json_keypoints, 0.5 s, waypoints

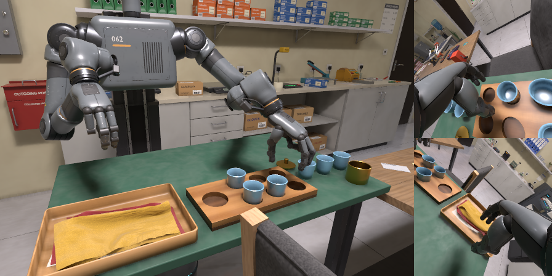R 434 -151 179, 0 0 -100, 99 17 0, 61, tips 17 8 124, 27 85 125, 6 86 125, -13 40 67. L 594 294 102, 1 1 -100, -83 -55 -1, 64, tips 17 -6 123, 27 -87 125, 6 -87 125, -13 -40 67. Base. Camera 1052 -159 381, -86 39 -34, 42 91 1
{"right": {"points": [434.0, -151.4, 298.6, 394.0, -157.7, 178.6, 474.2, -144.2, 178.7], "thumb": [16.8, 7.9, 123.7], "index": [27.1, 85.5, 124.7], "middle": [5.6, 86.0, 124.5], "ring": [-13.1, 40.4, 66.7]}, "left": {"points": [593.1, 293.3, 221.6, 558.7, 270.8, 101.2, 628.9, 317.3, 101.9], "thumb": [16.7, -6.4, 123.5], "index": [27.2, -86.9, 124.7], "middle": [5.6, -87.5, 124.5], "ring": [-13.1, -40.4, 66.5]}, "base": [0.0, 0.0, 0.000]}

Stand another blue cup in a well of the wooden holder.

{"right": {"points": [433.8, -151.1, 298.7, 393.7, -157.6, 178.7, 474.2, -144.0, 178.8], "thumb": [16.9, 7.7, 123.7], "index": [26.8, 85.7, 124.7], "middle": [5.6, 86.2, 124.5], "ring": [-13.2, 40.4, 66.8]}, "left": {"points": [549.1, 419.0, 203.9, 519.0, 390.3, 83.6, 580.0, 449.3, 84.2], "thumb": [16.7, -6.5, 123.5], "index": [27.0, -86.7, 124.7], "middle": [5.6, -87.2, 124.5], "ring": [-13.3, -40.5, 66.2]}}
